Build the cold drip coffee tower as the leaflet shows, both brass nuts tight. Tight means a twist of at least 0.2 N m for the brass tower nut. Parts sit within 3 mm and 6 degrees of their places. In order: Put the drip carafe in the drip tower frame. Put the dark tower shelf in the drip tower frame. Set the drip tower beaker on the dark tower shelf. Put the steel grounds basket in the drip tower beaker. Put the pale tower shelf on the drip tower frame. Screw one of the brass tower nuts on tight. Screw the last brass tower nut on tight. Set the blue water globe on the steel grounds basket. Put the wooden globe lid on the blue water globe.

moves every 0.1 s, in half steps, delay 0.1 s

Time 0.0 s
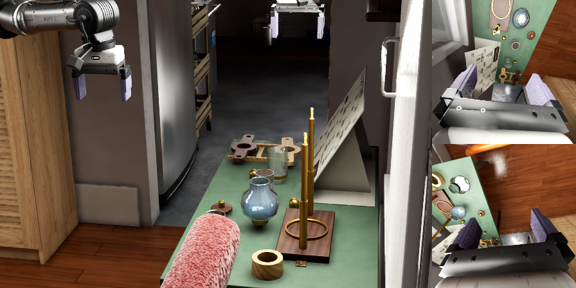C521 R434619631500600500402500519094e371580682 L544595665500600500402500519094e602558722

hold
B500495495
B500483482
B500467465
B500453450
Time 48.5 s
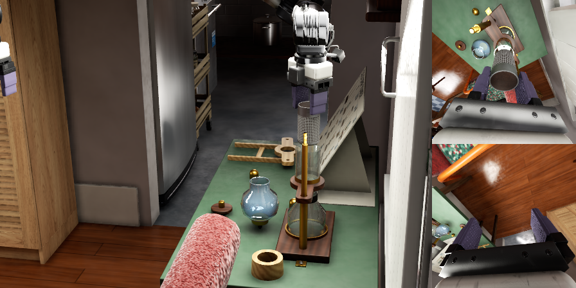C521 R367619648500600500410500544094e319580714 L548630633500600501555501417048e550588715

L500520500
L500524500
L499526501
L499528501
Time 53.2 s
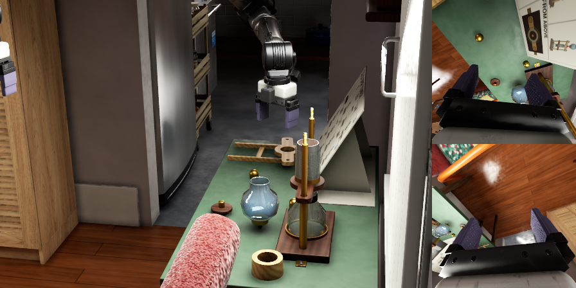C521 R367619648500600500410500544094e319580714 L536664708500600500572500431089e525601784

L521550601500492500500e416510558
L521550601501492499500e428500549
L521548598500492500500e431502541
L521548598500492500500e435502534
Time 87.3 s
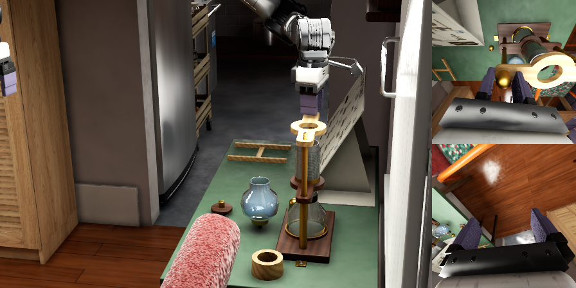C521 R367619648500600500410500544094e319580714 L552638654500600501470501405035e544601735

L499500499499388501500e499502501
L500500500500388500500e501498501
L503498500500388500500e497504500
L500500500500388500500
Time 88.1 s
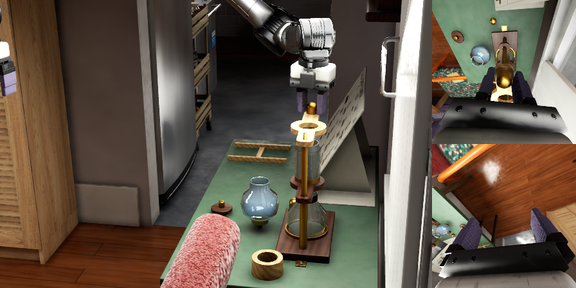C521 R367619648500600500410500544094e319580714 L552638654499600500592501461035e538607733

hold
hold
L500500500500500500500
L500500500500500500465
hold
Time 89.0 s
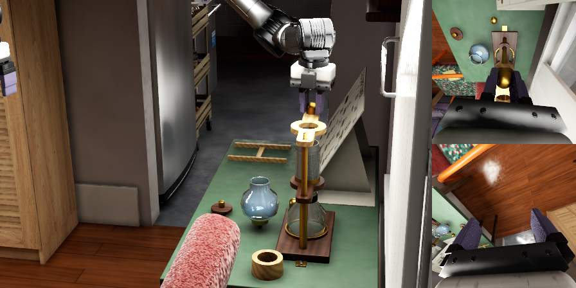C521 R367619648500600500410500544094e319580714 L552638654499600500593501463025e537608733

L500500500500506500500
L500500500500544500500
L500500500500584500500e537460511
L500500500500608500500
L500500500500612500500
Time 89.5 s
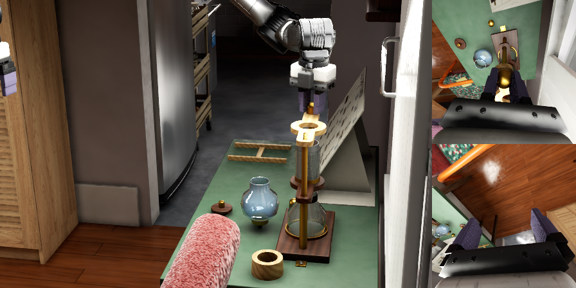C521 R367619648500600500410500544094e319580714 L552638654499600500578501438025e541605734

L500500500500612500500
L500500500500612500500
L501500499500612500500e535448502
L501500499500612500500
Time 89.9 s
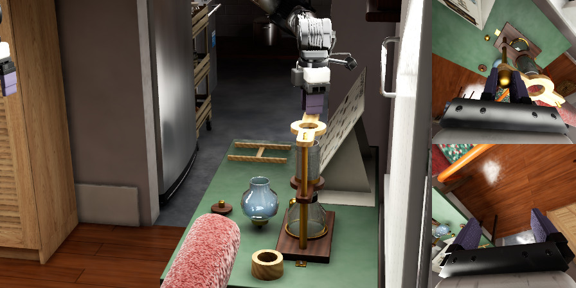C521 R367619648500600500410500544094e319580714 L552638654499600501510501401025e548595735

L501498499500612500500
L501498499499612499500
L501498499499612499500
L500498497500610500500e513472496
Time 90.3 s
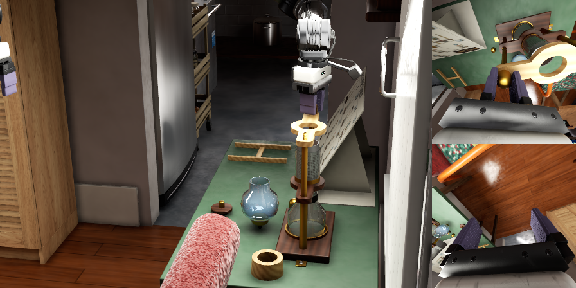C521 R367619648500600500410500544094e319580714 L552638655500600501436501423025e554586735

L500498497500612500500e507484499
L500498497500612500500e501496499
L500498497500612500500e501498501
L500498497500612500500e500502500
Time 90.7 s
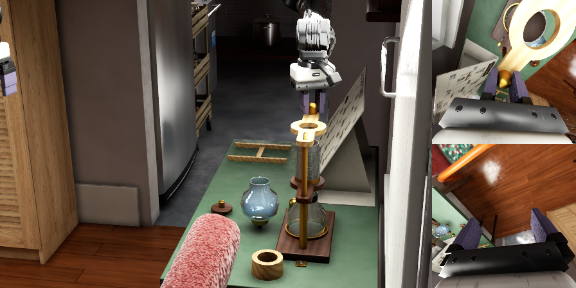C521 R367619648500600500410500544094e319580714 L552638655501600501400501491025e556582735

L500498497500612500500e501498499
L500498497500612500500e499502501
L500498497500612500500e500498500
L499498496500612500500e499502501
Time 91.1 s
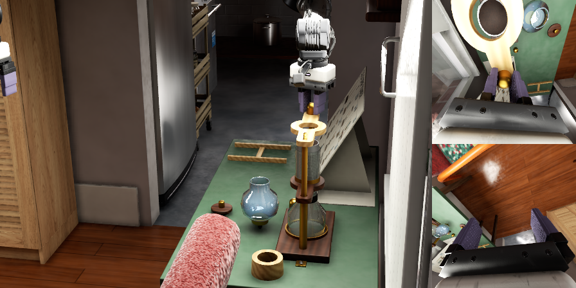C521 R367619648500600500410500544094e319580714 L553638655501600500424501565025e556582735

L497498497500612500500e500500500
L497498497500612500500e500502500
L499498499500612500500e503496500
L499498499500612500500e500500500
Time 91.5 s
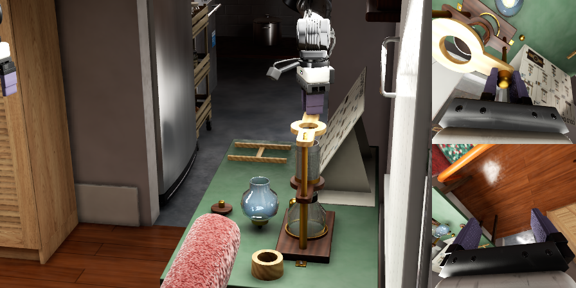C521 R367619648500600500410500544094e319580714 L553638654501600499493501600025e556582736

L499498499500612500500e500498500
L499498499500612500500e499502499
L499498499500612500500e501498499
L497498500500604500500
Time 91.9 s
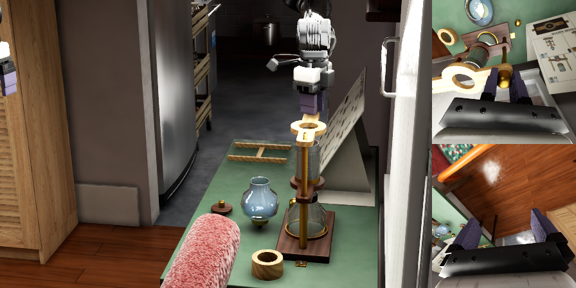C521 R367619648500600500410500544094e319580714 L553638654500600499566501575025e556581736

L497498500500568500500
L499498499500528500500
hold
hold
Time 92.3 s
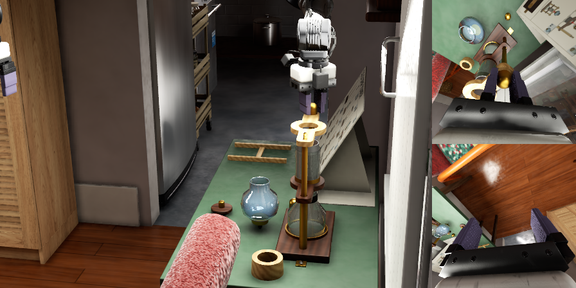C521 R367619648500600500410500544094e319580714 L553638654500600499594501534025e557579735

L499498499500498500510
hold
hold
hold
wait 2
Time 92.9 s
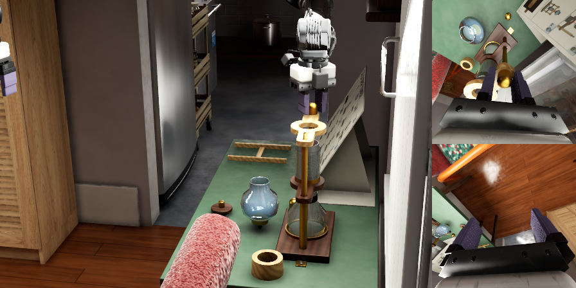C521 R367619648500600500410500544094e319580714 L552638654500600499594501534035e557579735

L500500503500492500500
L501500501500456500500
L500500500500414500500
L500500500501390501500
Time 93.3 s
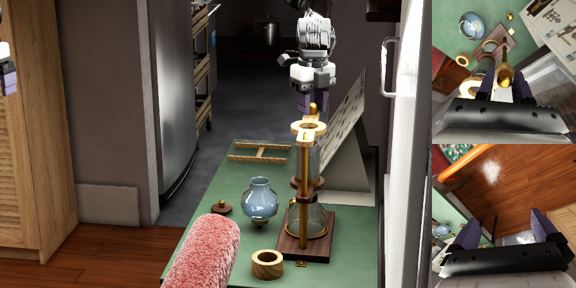C521 R367619648500600500410500544094e319580714 L552638654500600499585501552035e557580735

L500500500501386501500
L501500501500386500500e473548504
L500500500500386500500
L499502501500386500500
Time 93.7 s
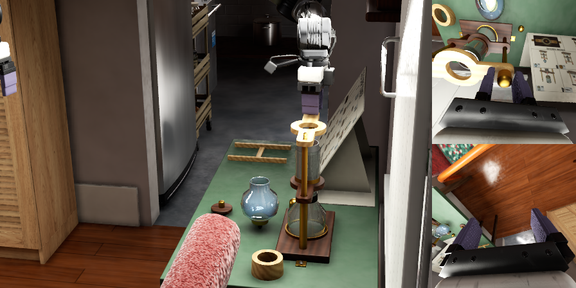C521 R367619648500600500410500544094e319580714 L553638654500600499521501598035e553589736

L500502500501386499500
L500500500501386499500
L500500500500388500500
L500500500500388500500e477528494
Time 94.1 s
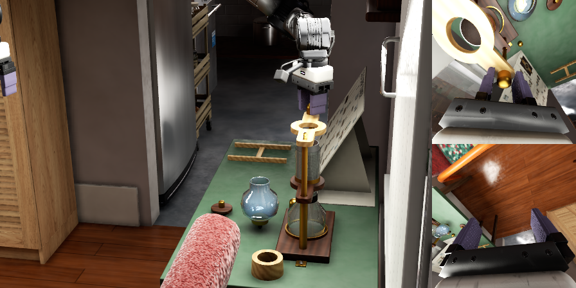C521 R367619648500600500410500544094e319580714 L552638654501600500444501583035e546598736

L500500500500386500500e494508497
L501500499500386500500e504496499
L500500500500386500500e501498499
L500500500500386500500e499500499
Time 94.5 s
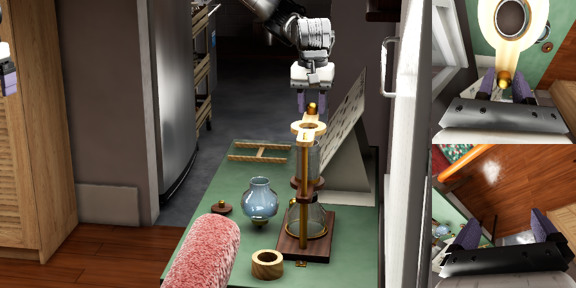C521 R367619648500600500410500544094e319580714 L553638654501600500402501517035e544602735

L500500500500386500500e501498499
L500500500500386500500e503498500
L500500500500386500500e501500499
L500500500500386500500e499502499
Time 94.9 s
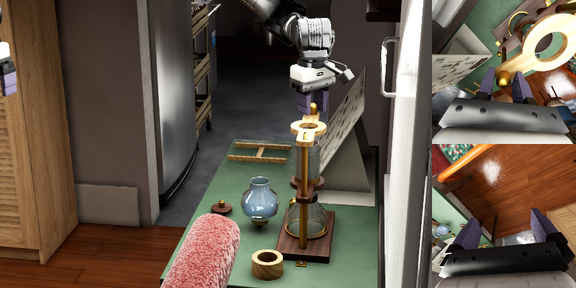C521 R367619648500600500410500544094e319580714 L552638654501600501420501441035e544601735

L500500500500386500500e500498500
L500500500500386500500e501496501
L500500500500386500500e501500501
L500500500500386500500e499502501
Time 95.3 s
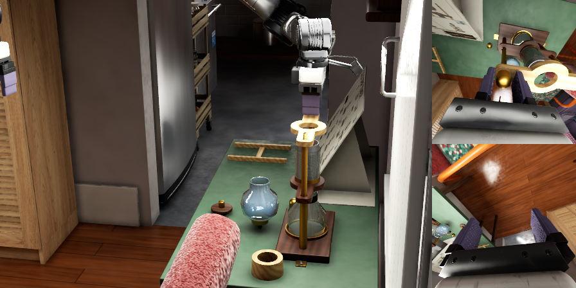C521 R367619648500600500410500544094e319580714 L552638654500600501487501401035e544601734

L500500500500394500500e503496503
L500500500500432500500e506492503
L500500500500472500500
hold
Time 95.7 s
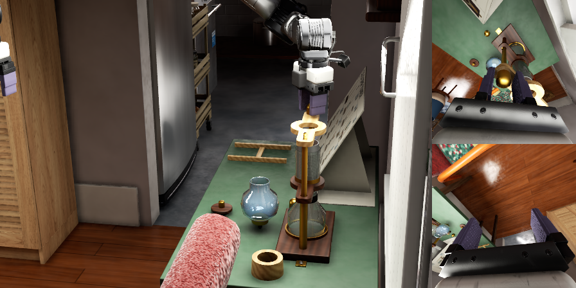C521 R367619648500600500410500544094e319580714 L552638654499600501546501411035e544601735

hold
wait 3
L500502500
hold
hold
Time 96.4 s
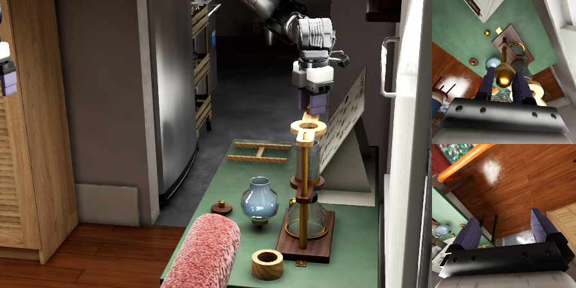C521 R367619648500600500410500544094e319580714 L552638654499600501546501411035e544601735

hold
L500500500500500500465
hold
hold
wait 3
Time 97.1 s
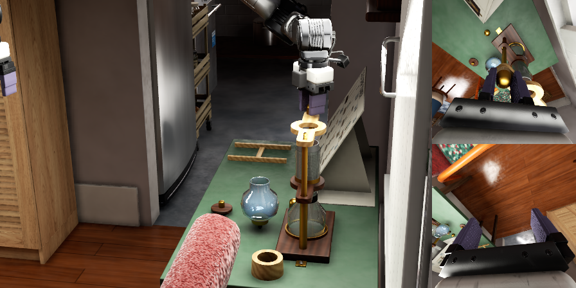C521 R367619648500600500410500544094e319580714 L552638654499600501546501411026e544601735

hold
hold
L500500500500522500500
L500500500500562500500
L500500500500592500500
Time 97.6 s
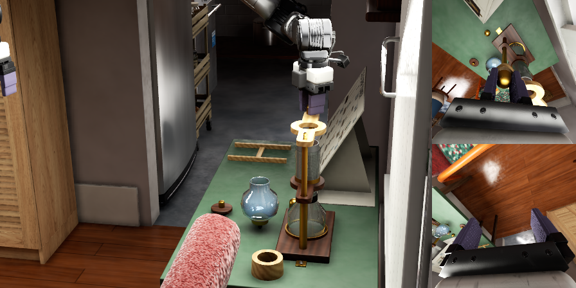C521 R367619648500600500410500544094e319580714 L552638654499600501542501409025e545600735

L501500499500602500500e533452504
L501500499500604500500
L501500499500604500500
L501500499500604500500
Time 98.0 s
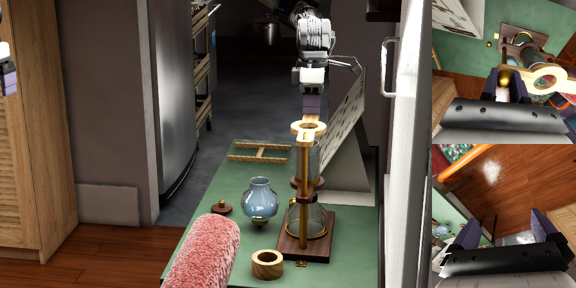C521 R367619648500600500410500544094e319580714 L552638654500600501475501403025e551591736

L501500499500604500500
L501500499500606500500
L501500499500604500500
L500500497500604500500e507486499
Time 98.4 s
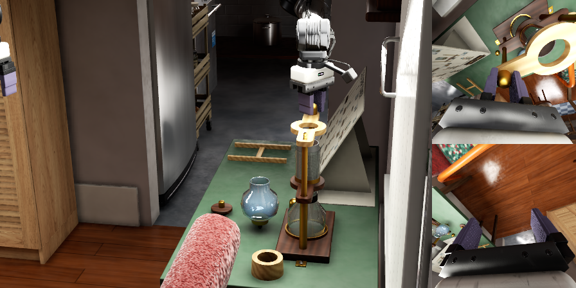C521 R367619648500600500410500544094e319580714 L552638655501600501416501445025e555584735

L500500497500604500500
L500500497500596500500e497506500
L500498497500580500500
L500498497500568500500e500500500
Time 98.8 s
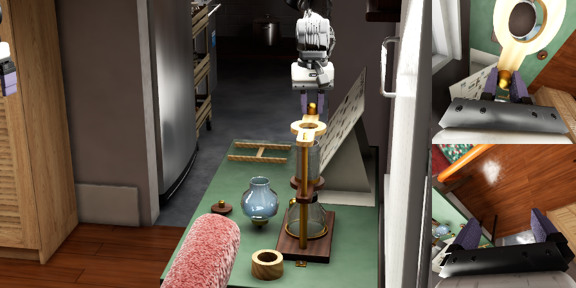C521 R367619648500600500410500544094e319580714 L553638655501600500401501514025e556581735

L500498497500564500500e497508500
L500498497500564500500
L500498497500566500500
L499498499500566500500e500498500
